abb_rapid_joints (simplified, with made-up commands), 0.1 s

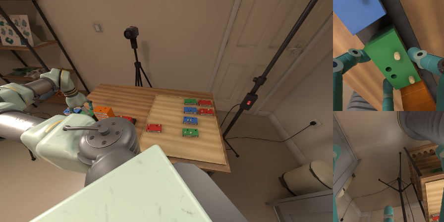R joints 105 56 -70 133 -111 136 122, 312 -247 295, 0 0 -100, 0 100 0, 142, tips 0 -82 147, 71 41 147, -71 41 147. L joints 87 137 -99 85 -115 94 -35, -62 725 87, 0 0 -100, 70 72 0, 59, tips 0 40 147, 30 -19 147, -31 -19 146. Torso joints 341. Base. Head 55 45. Camera 68 68 578, 40 58 -71, 82 -57 0
T_ROB_R: MoveAbsJ [105.4,56.3,-69.6,133.4,-111.1,136.4,122.0], v10, fine, tool0;
T_ROB_R: g_MoveTo 142.1;
T_ROB_R: Set_thumb [0.0,-81.8,146.7];
T_ROB_R: Set_index [70.7,40.8,146.7];
T_ROB_R: Set_middle [-70.7,40.8,146.7];
T_ROB_L: MoveAbsJ [86.8,136.8,-98.9,84.6,-114.9,94.4,-35.2], v10, fine, tool0;
T_ROB_L: g_MoveTo 58.9;
T_ROB_L: Set_thumb [0.0,40.5,147.3];
T_ROB_L: Set_index [30.3,-19.1,146.6];
T_ROB_L: Set_middle [-30.8,-18.8,146.4];
Set_torso [341.3];
Set_base [0.0,0.0,0.0];
Set_head [55.0,45.0];

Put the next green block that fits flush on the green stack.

T_ROB_L: MoveAbsJ [85.0,136.9,-97.1,85.0,-114.1,95.4,-35.5], v80, fine, tool0;
T_ROB_L: g_MoveTo 64.9;
T_ROB_L: Set_thumb [0.0,43.5,147.3];
T_ROB_L: Set_index [33.3,-21.1,146.6];
T_ROB_L: Set_middle [-34.8,-19.8,146.4];
Set_base [-0.1,0.1,0.0];
